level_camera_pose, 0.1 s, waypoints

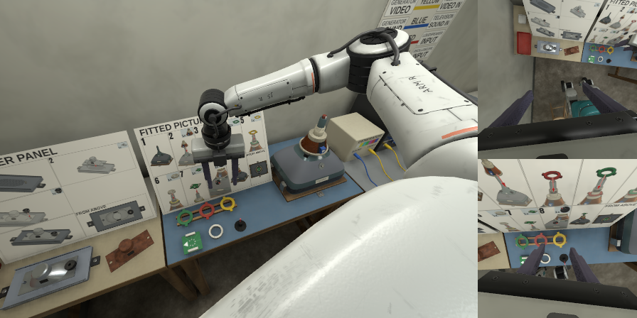R -51 478 364, 1 100 0, 99 -1 16, 64. L -367 72 17, 0 100 0, 81 0 58, 128. Base. Head -36 46. Camera 618, 0 72 69, 100 0 0
R487619341501600500599499516064 L408518254500600500581500558128 B500500500 E500500

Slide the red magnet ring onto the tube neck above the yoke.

R475632335500600501599500517064 E505500
